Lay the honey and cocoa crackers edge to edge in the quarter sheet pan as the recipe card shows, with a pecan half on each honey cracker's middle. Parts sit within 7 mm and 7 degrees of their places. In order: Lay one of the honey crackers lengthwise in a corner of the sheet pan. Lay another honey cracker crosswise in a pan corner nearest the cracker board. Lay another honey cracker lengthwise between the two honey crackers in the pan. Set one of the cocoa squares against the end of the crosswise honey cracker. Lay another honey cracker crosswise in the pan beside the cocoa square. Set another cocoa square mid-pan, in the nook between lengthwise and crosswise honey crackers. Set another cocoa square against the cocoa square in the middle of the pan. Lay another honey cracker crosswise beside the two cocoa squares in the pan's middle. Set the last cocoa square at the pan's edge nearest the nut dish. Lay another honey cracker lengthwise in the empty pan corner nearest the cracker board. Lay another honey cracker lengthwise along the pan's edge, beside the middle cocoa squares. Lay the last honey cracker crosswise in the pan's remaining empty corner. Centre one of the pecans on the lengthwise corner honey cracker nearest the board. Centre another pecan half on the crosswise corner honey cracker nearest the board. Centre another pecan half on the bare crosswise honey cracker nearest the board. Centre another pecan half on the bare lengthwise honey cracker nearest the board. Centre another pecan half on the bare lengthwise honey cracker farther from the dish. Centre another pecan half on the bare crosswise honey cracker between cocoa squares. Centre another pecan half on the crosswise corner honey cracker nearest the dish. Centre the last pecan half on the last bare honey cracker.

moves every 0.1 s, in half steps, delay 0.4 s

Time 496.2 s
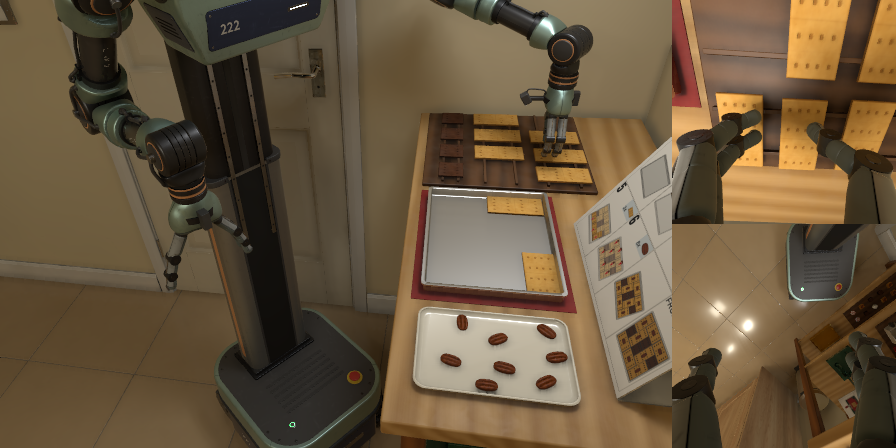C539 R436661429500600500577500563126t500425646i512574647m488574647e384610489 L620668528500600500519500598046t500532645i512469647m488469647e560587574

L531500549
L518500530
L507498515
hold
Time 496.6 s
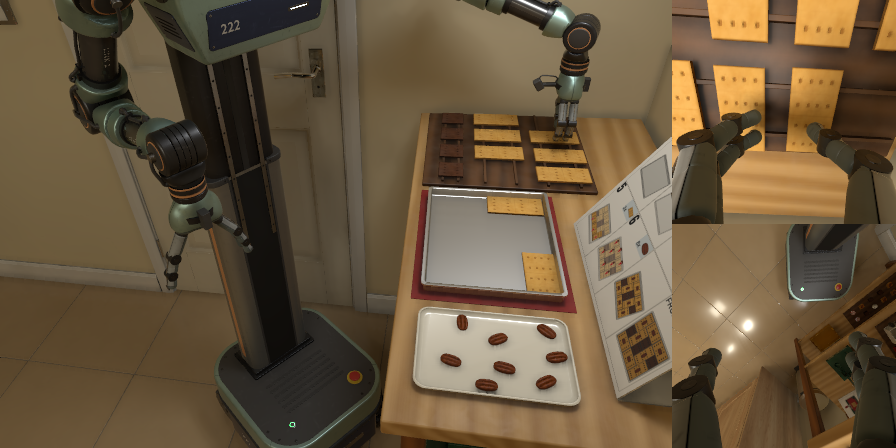C539 R436661429500600500577500563126t500425646i512574647m488574647e384610489 L633669546499600500519500598046t500532645i512469647m488469647e563583573

hold
hold
hold
L498498499
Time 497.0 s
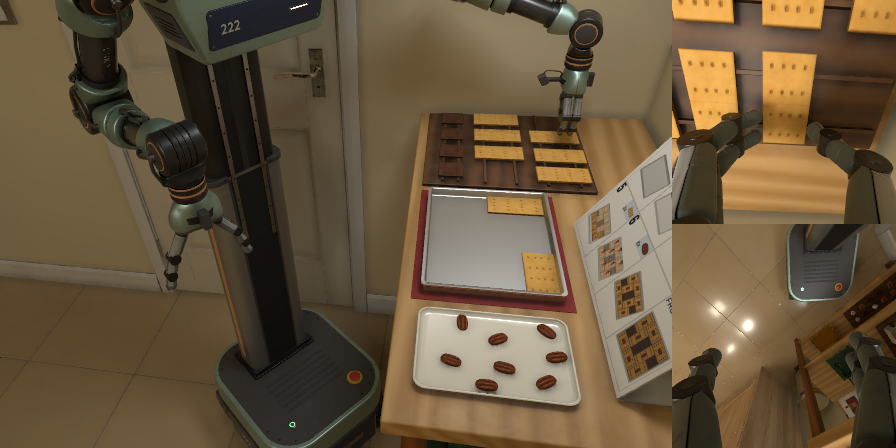C539 R436661429500600500577500563126t500425646i512574647m488574647e384610489 L637670551500600500519500598046t500532645i512469647m488469647e565583571

hold
L497496498
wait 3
L482506504
L468516507
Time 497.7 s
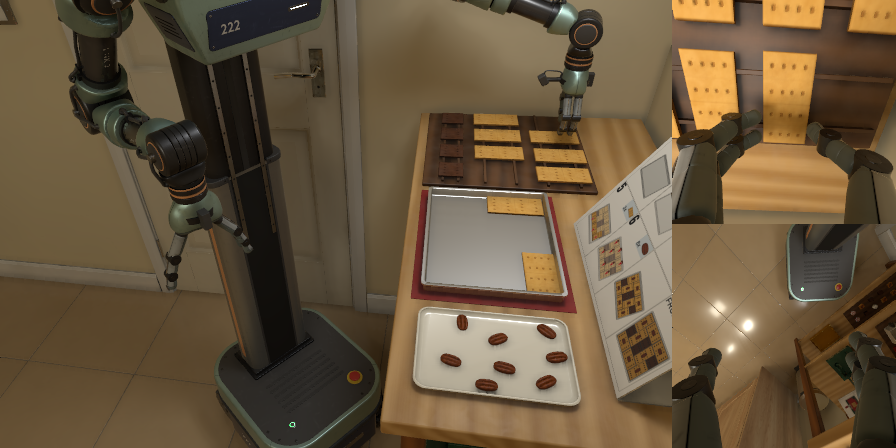C539 R436661429500600500577500563126t500425646i512574647m488574647e384610489 L637670551500600500519500598046t500532645i512469647m488469647e565583571

L474520506
L489518502
L497516500
L497516498
L498510499
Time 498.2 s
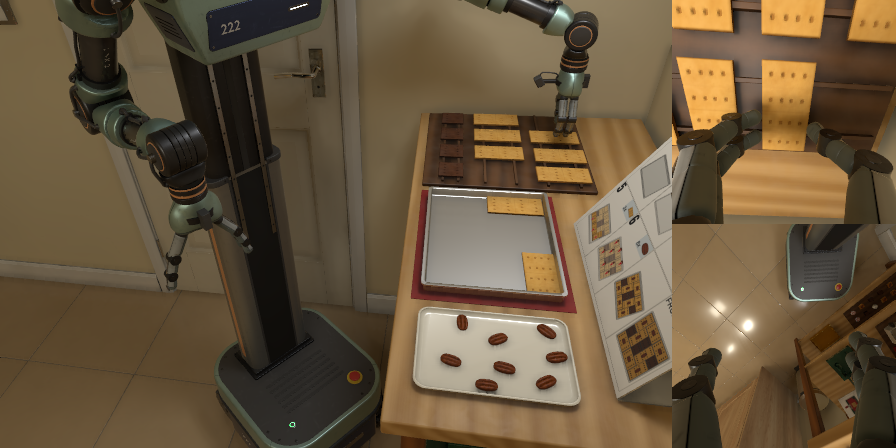C539 R436661429500600500577500563126t500425646i512574647m488574647e384610489 L634671552500600500519500598046t500532645i512469647m488469647e563582574

hold
hold
Lt500496500i500504500m500504500
Lt500492500i500507500m500507500
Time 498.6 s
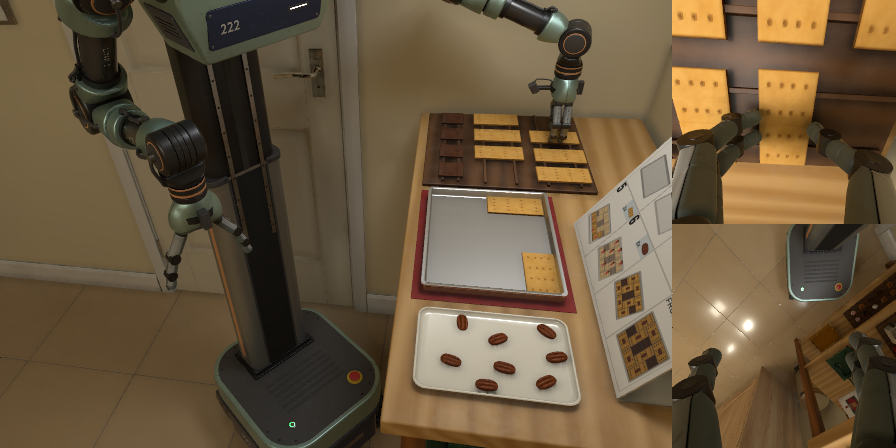C539 R436661429500600500577500563126t500425646i512574647m488574647e384610489 L632675552500600500519500598046t500532645i512469647m488469647e562585572

Lt500496500i500503500m500503500
Lt500495499i500505499m500505499
hold
hold
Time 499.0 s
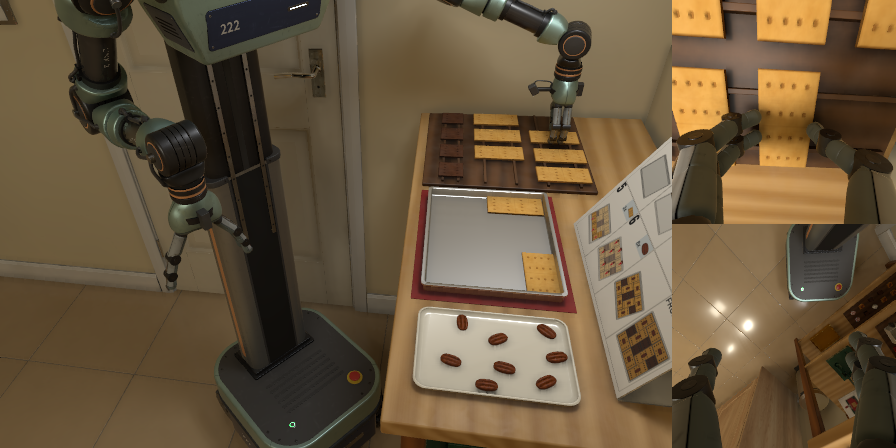C539 R436661429500600500577500563126t500425646i512574647m488574647e384610489 L632676552500600500519500598045t500532645i512470647m488470647e562585572

L497492500
L496482499500502500500
L494472491500508500500
L489466480500516500500
L479470461500528500500
L470474445500536500500
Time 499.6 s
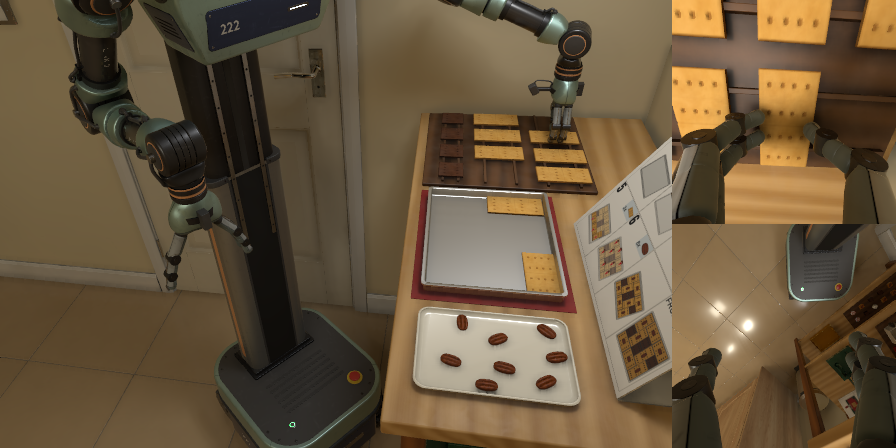C539 R436661429500600500577500563126t500425646i512574647m488574647e385610489 L632676552500600500519500598039t500529645i512472647m488472646e562585572

L463484427500538500500
L459492419500538500500
L457498416500540500500
L457498416499540502500
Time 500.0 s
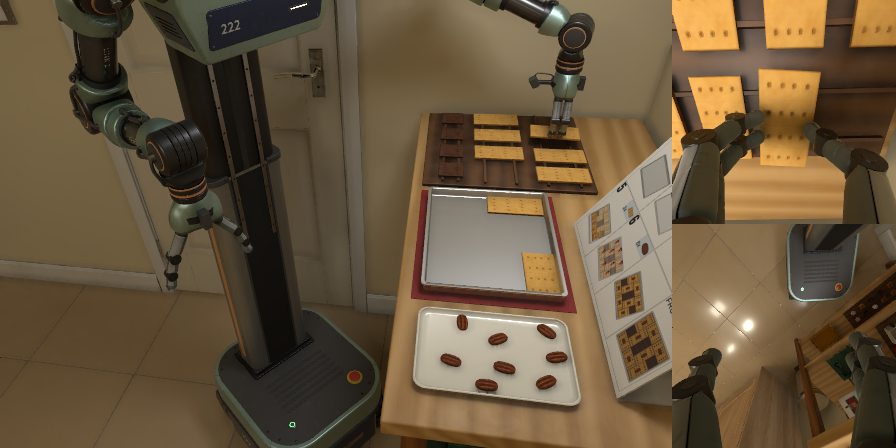C539 R436661429500600500577500563126t500425646i512574647m488574647e384610489 L630670548500600500530500595039t500529645i512472647m488472646e563580576

L456498413499540502500
L456498413498538499500
L458498414498538499500
L457498416500538500500
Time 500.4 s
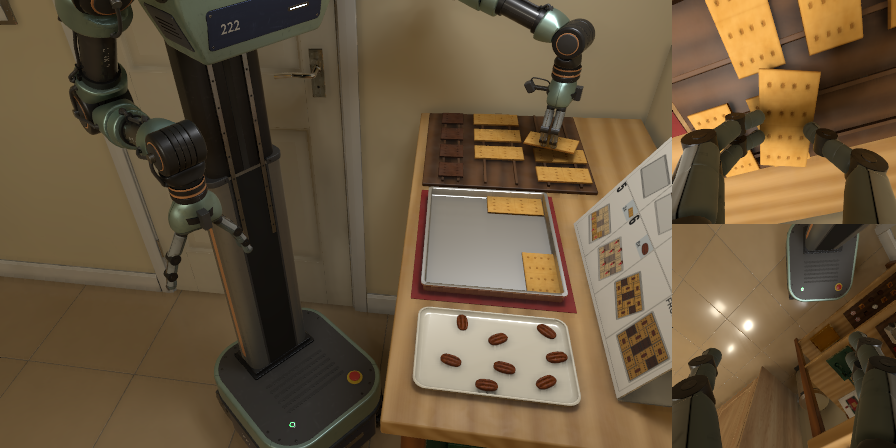C539 R436661429500600500577500563126t500425646i512574647m488574647e384610489 L623668532500600500555500583039t500529645i512472647m488472646e561583575

L457498416500538500500
L456498413500540500500
L457496416500540500500
L457498416500538500500
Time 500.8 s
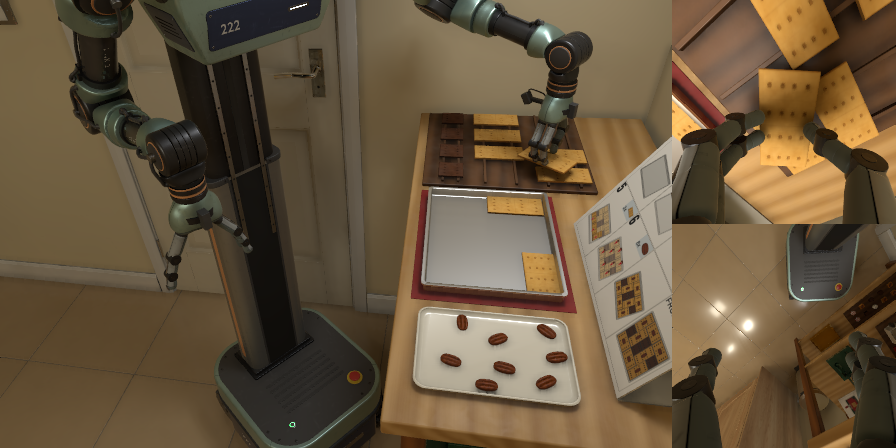C539 R436661429500600500577500563126t500425646i512574647m488574647e385610489 L614668514500600500577500564039t500529645i512472647m488472646e557595568

L457500416500538500500
L459500417500538500500
L457502416500540500500
L457506418500538500500
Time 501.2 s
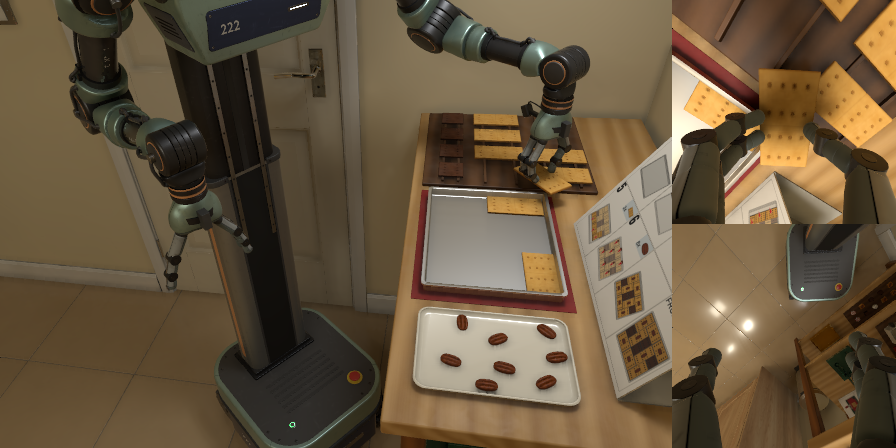C539 R436661429500600500577500563126t500425646i512574647m488574647e385610489 L605668496500600500592500540039t500529645i512472647m488472646e552606555

L460508425500538500500
L466508437498538499500
L475506455498532499500
L484504474500522500500
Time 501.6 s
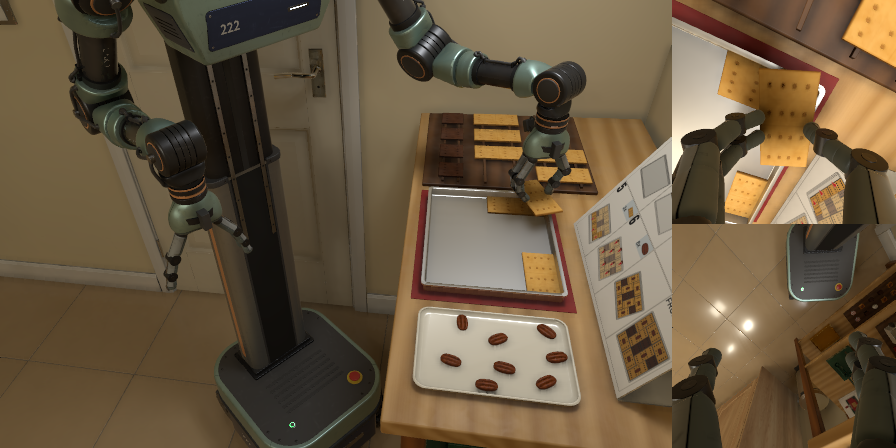C539 R436661429500600500577500563126t500425646i512574647m488574647e385610489 L597669478500600500599500513039t500529645i512472647m488472646e545615538

L494500488500512500500
hold
hold
hold
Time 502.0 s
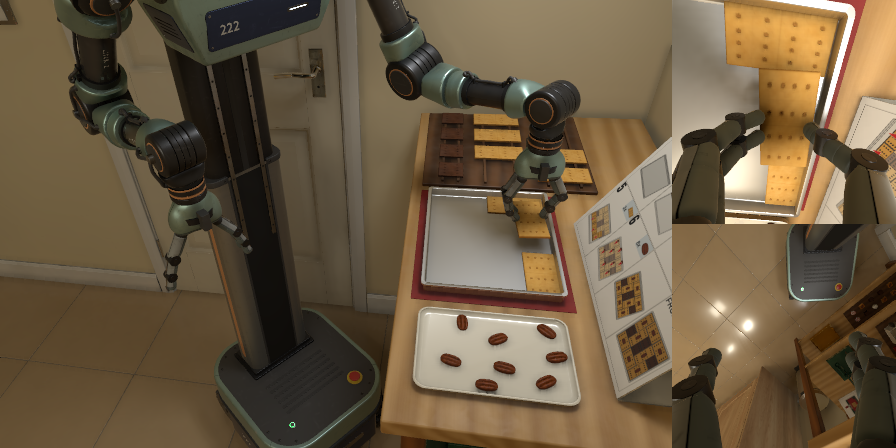C539 R436661429500600500577500563126t500425646i512574647m488574647e385610489 L590671465500600500599500486039t500529645i512472647m488472646e538618524

hold
hold
L498498503
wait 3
L499506504
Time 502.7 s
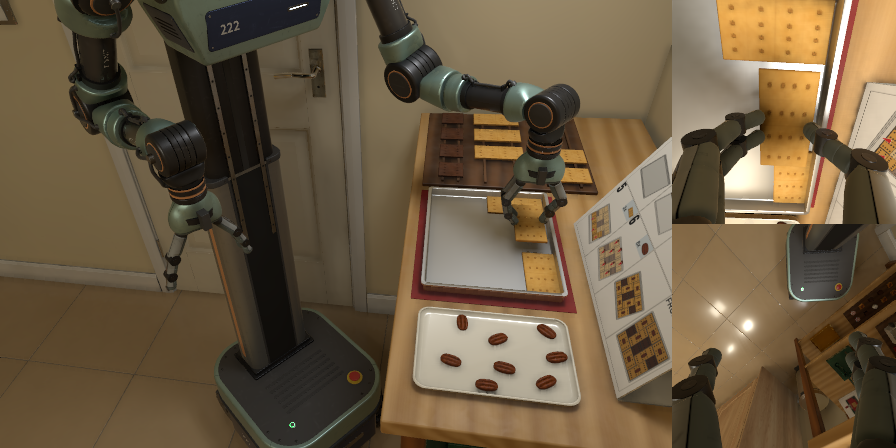C539 R436661429500600500577500563126t500425646i512574647m488574647e385610489 L590671463500600500598500481039t500529645i512472647m488472646e537618522

L499512504
L499518504
L498518503
L497518500
L497514500
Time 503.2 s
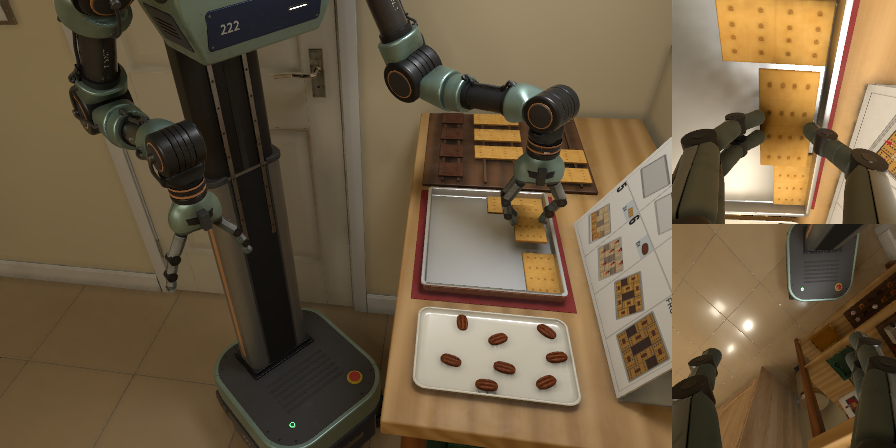C539 R436661429500600500577500563126t500425646i512574647m488574647e385610489 L590672464500600500598500481039t500529645i512472647m488472646e537618523

L497512500
L499510502
L499506502t500497499i500502499m500502499
Lt500501500i500499500m500499500
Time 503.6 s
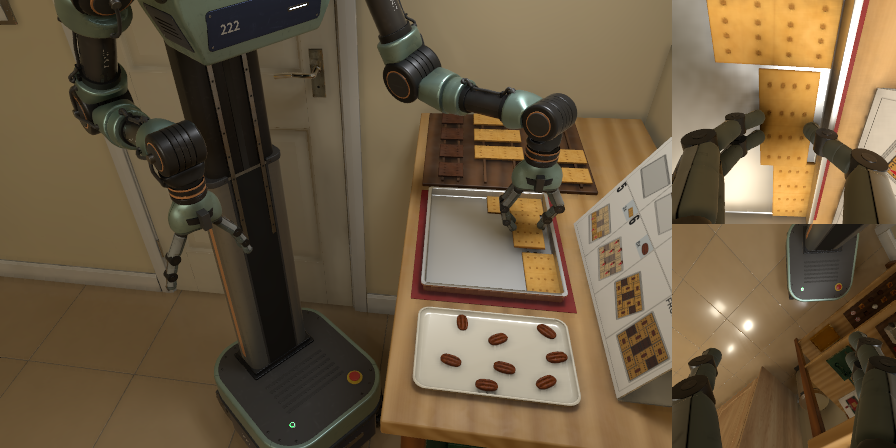C539 R436661429500600500577500563126t500425646i512574647m488574647e385610489 L590677464500600500598500481039t500529645i512472647m488472646e537618523

Lt500503500i500497500m500497500
Lt500504500i500496500m500497500
Lt500503500i500497500
L497498500500500497500t500501500
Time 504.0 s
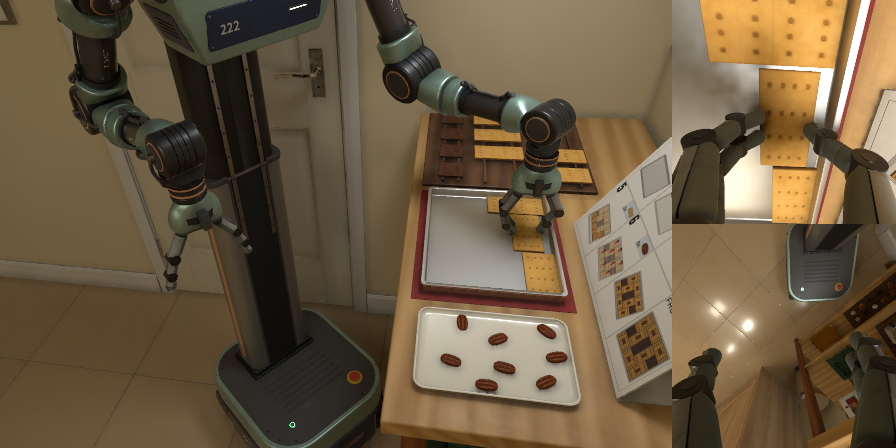C539 R436661429500600500577500563126t500425646i512574647m488574647e385610489 L590679464500600500598500481039t500529645i512472646m488472646e536619522

L494496501499500492500
L490494503497500483500
L488494504494500474500
L489496505494500467500
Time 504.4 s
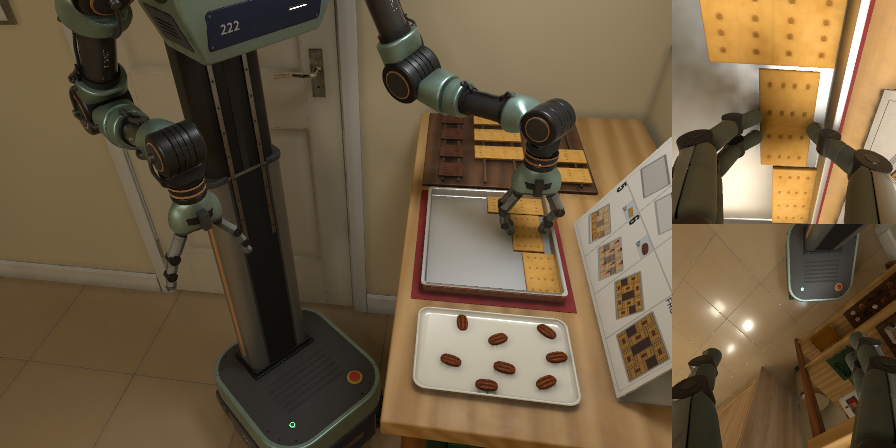C539 R436661429500600500577500563126t500425646i512574647m488574647e385610489 L590678464500600500598500481046t500532645i512469646m488470646e536619522

L496494502493500465500
L504492501493500468500
L511494498495500479500
L517498497
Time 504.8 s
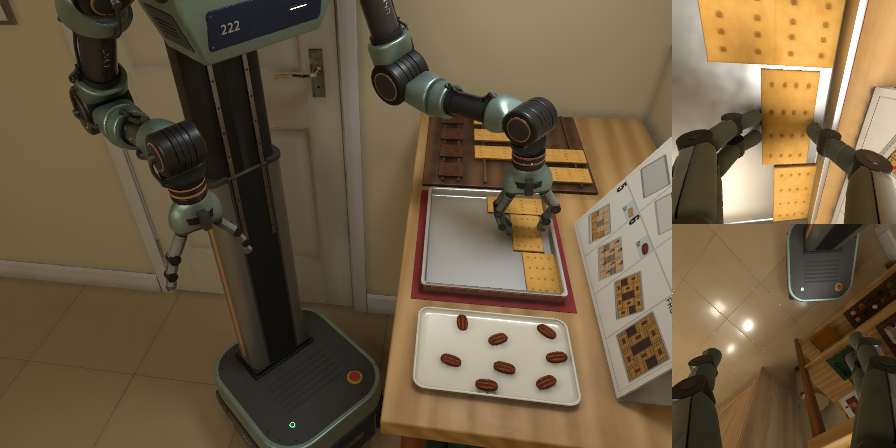C539 R436661429500600500577500563126t500425646i512574647m488574647e384610489 L589678464514599497597486481046t500532645i512469646m488469646e530621525

L514500498
L510498500
L503492500
L500488500
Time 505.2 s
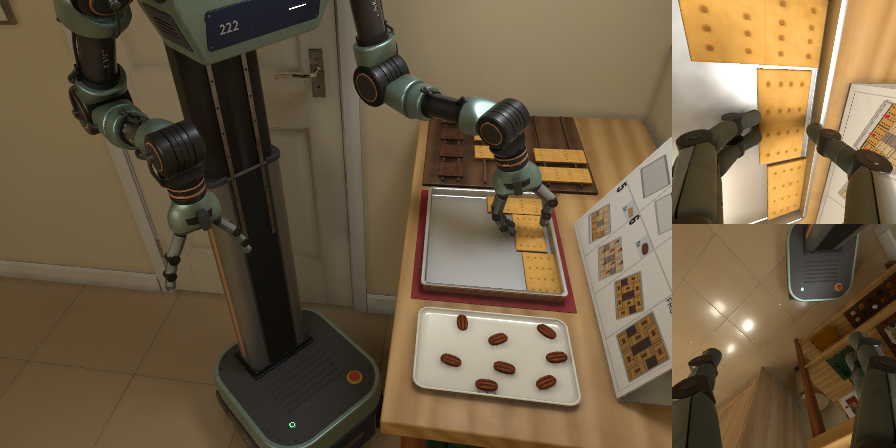C539 R436661429500600500577500563126t500425646i512574647m488574647e385610489 L590677464532595494593467482046t500532645i512469646m488469646e521623529

hold
hold
L499498502
hold
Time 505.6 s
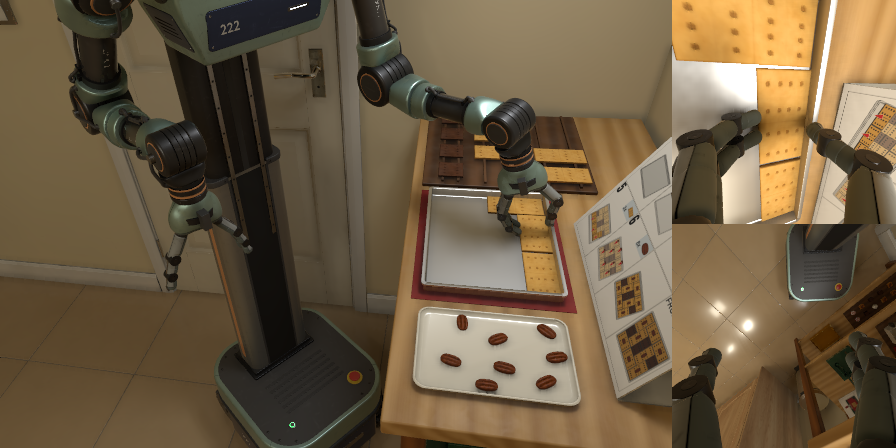C539 R436661429500600500577500563126t500425646i512574647m488574647e385610489 L592676463532595494593468482046t500532645i512469646m488469646e523623528

L499496502
L499490502502500504500
L499482502503498510500
L504476505502492514500
L506472512503484520500
L511474520501474523500
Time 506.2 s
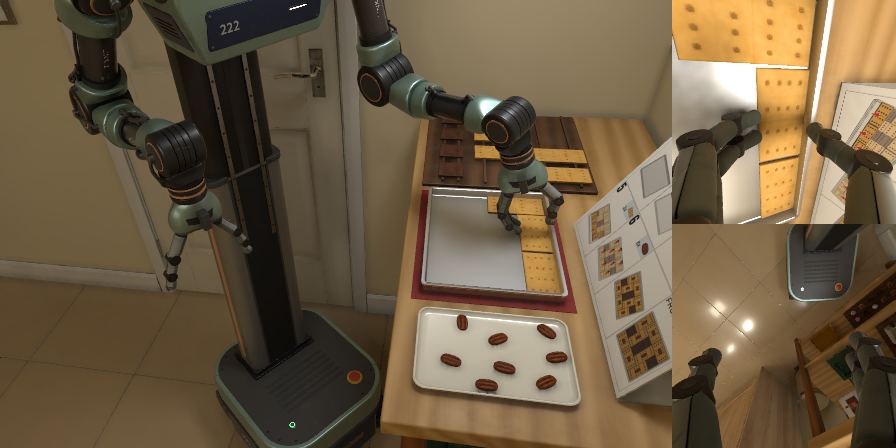C539 R436661429500600500577500563126t500425646i512574647m488574647e385610489 L592675463532595494593468482046t500532645i512469646m488469646e523623528

L516478529501468523500
L519488538499466522500
L520494541499466522500
L521498547499462519500
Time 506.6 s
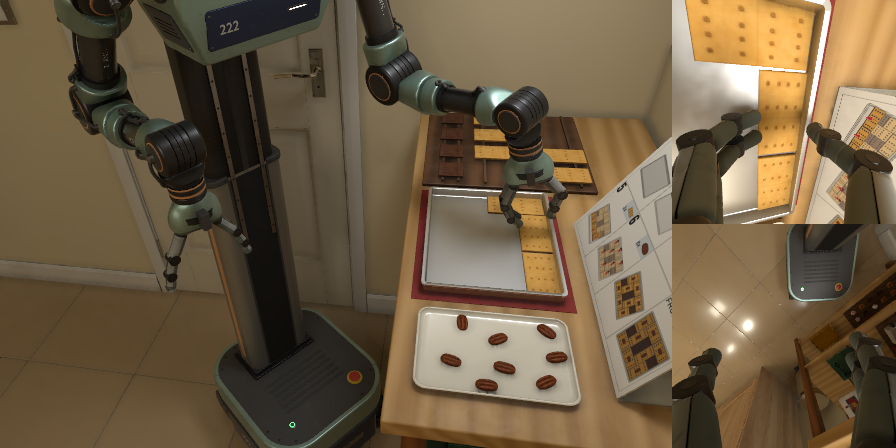C539 R436661429500600500577500563126t500425646i512574647m488574647e385610489 L593671464523597497596477487046t500532645i512469646m488469646e529621527

L519498545498462513500
L519498545497462508500
L519498545498460503500
L518498544500460500500
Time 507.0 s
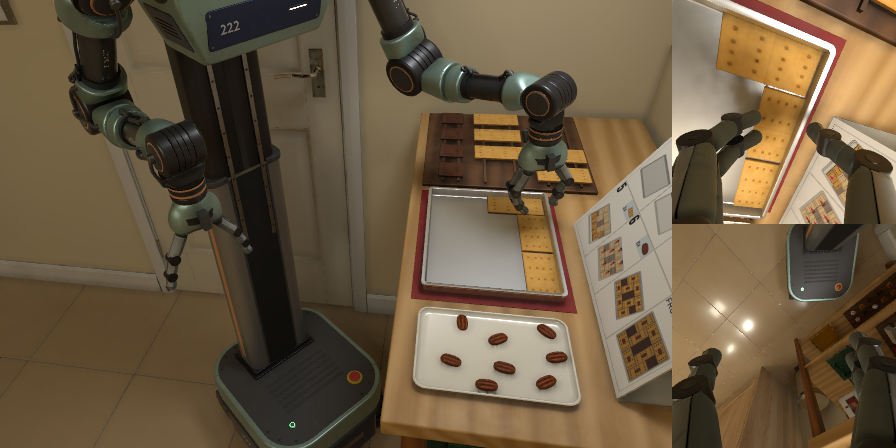C539 R436661429500600500577500563126t500425646i512574647m488574647e384610489 L596669471507600501599493511046t500532645i512469646m488469646e540617531

L519496543500460500500
L520496544500462500500
L519498545500464500500
L519498545500464500500
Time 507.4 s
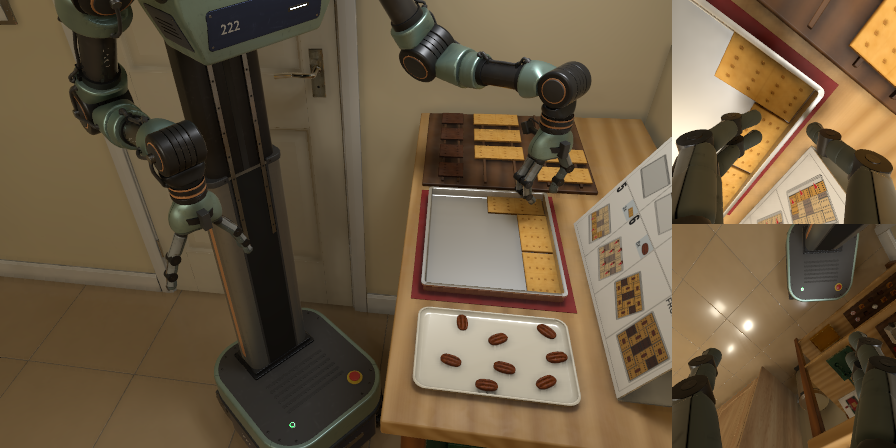C539 R436661429500600500577500563126t500425646i512574647m488574647e384610489 L601669481500600500592500538046t500532645i512469646m488469646e547613539

L518498544500464500500
L520498544501462498500
L519498545501462498500
L519498543500462500500
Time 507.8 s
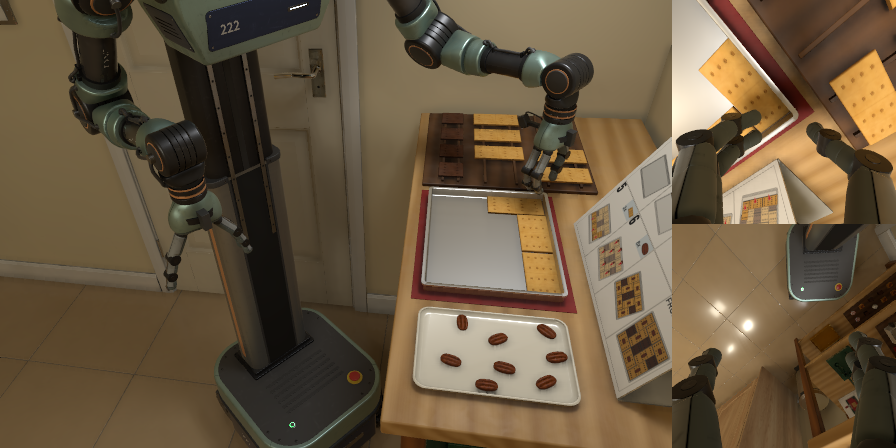C539 R436661429500600500577500563126t500425646i512574647m488574647e384610489 L605668490500600500578500563046t500532645i512469646m488469646e551609548

L518498544500462500500
L519498543500464500500
L519498545500462500500
L518498544500462500500
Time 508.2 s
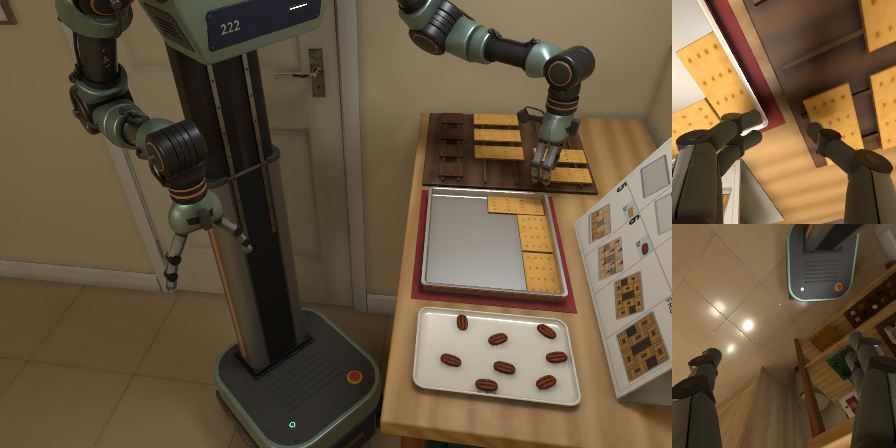C539 R436661429500600500577500563126t500425646i512574647m488574647e385610489 L610669499500600500558500581046t500532645i512469646m488469646e554605555

L519498543500462500500
L519498543500464500500
L519496543500462500500
L519496543500462500500
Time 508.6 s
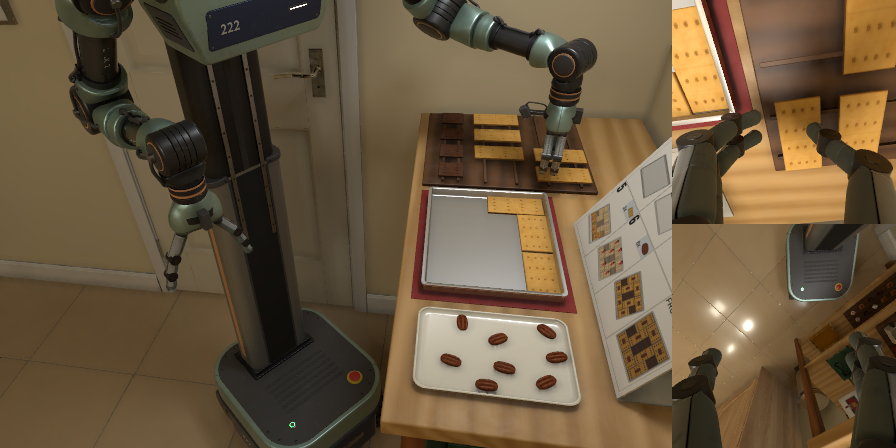C539 R436661429500600500577500563126t500425646i512574647m488574647e385610489 L614669508500600500534500594046t500532645i512469646m488469646e557599562

L518498544500462500500
L518498544501464498500
L518498544501464498500
L519496543500464500500
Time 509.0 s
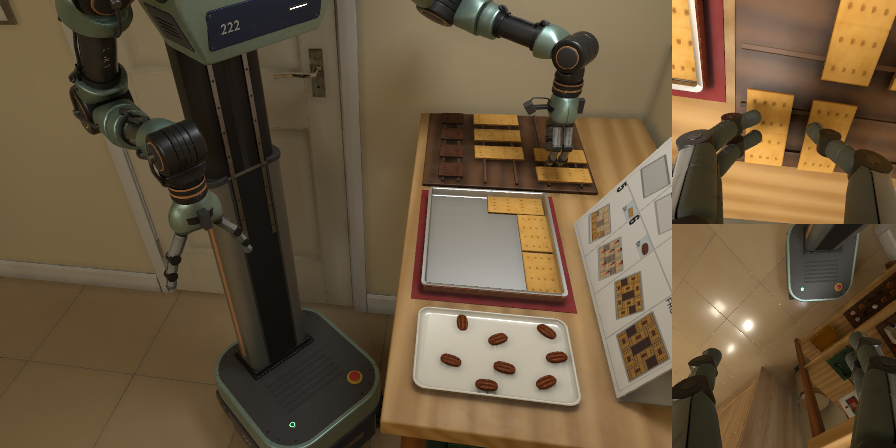C539 R436661429500600500577500563126t500425646i512574647m488574647e385610489 L618669517499600500507500600046t500532645i512469646m488469646e559593567

L517498542500462500500
L517498539500462500500
L514496532500464500500
L508496523500470500500
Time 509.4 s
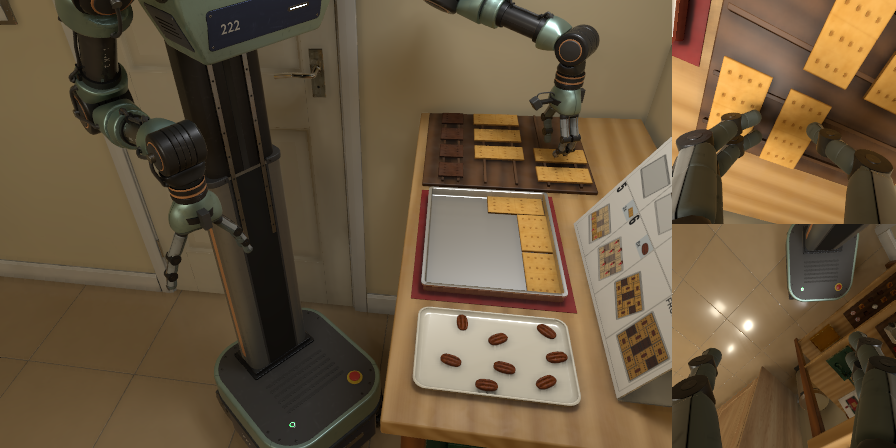C539 R436661429500600500577500563126t500425646i512574647m488574647e385610489 L623669527500600500479500598046t500532645i512469646m488469646e561588571

L504498515501478498500
L500498507501490498500
hold
hold
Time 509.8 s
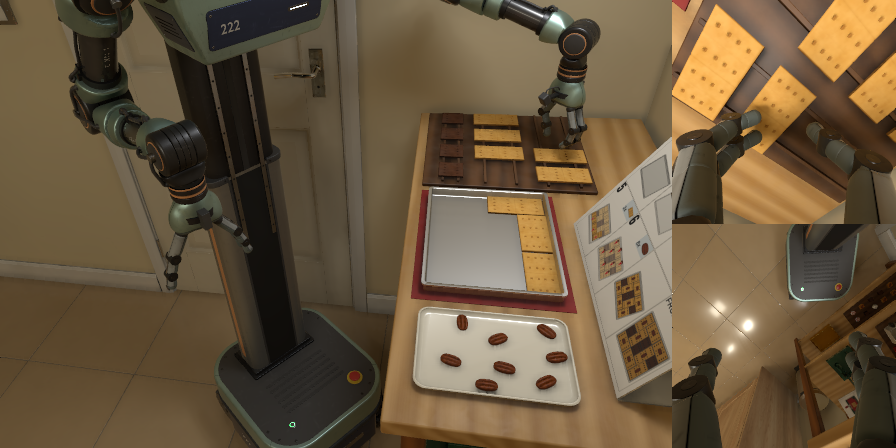C539 R436661429500600500577500563126t500425646i512574647m488574647e385610489 L627669535499600500454500589046t500532645i512469646m488469646e562584573

L498498499
B500499501
B500494509
B500485523
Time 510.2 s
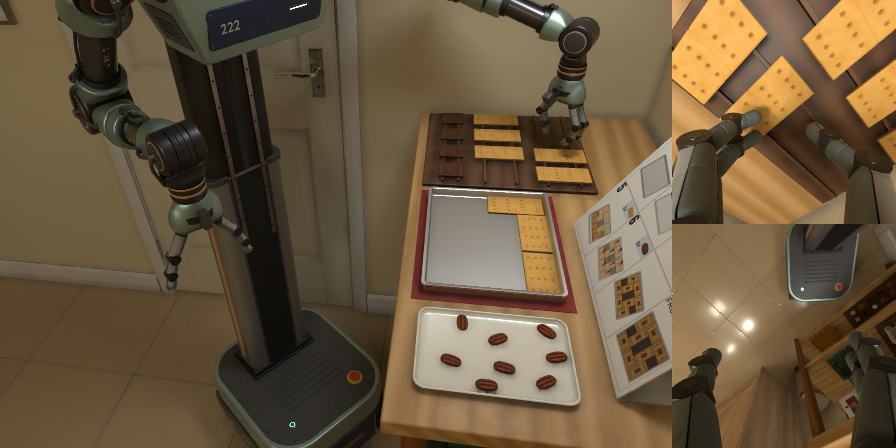C539 R436661429500600500577500563126t500425646i512574647m488574647e384610489 L628669537500600500445500583046t500532645i512469646m488469646e562583574

B500474539
B500463554
B501456564
B501453571
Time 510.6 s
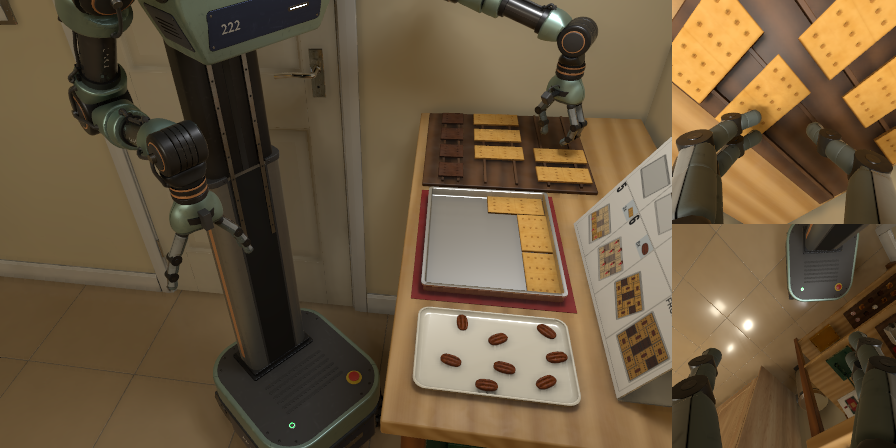C539 R437661428500600500576500565126t500425646i512574647m488574647e384610488 L627669539500600500444500583046t500532645i512469646m488469646e561584574

B502453572
B502455569
B501459562
B500467550
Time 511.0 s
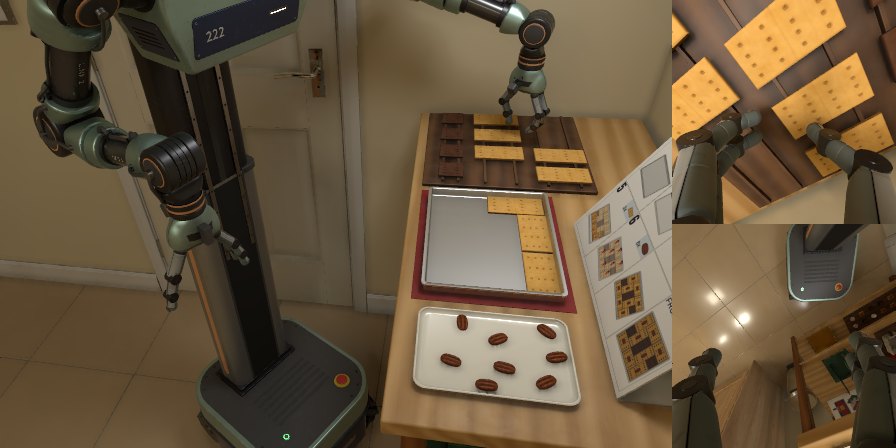C539 R437661416500600500565500576126t500425646i512574647m488574647e376610468 L607669556500600500431500573046t500532645i512469646m488469646e540583580

B500477536
B501488519
hold
hold
